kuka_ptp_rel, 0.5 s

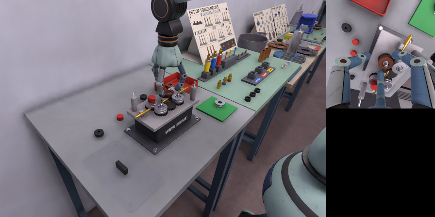R joints -5 22 106 -1 45 -168, 462 38 122, 0 0 -100, -99 12 0, 58, tips 0 -35 147, 33 19 147, -32 19 147. Torso joints 292. Base. Camera 68 484 467, 54 -60 -59, -73 -68 3

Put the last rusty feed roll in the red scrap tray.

PTP_REL {A1 -0.04, A2 0.17, A3 0.06, A4 -0.01, A5 -0.23, A6 0.05}
GRIP(45.1)
SET_index({index_x -8.0, index_y -5.1, index_z 2.8})
SET_middle({middle_x 8.0, middle_y -5.1, middle_z 2.8})
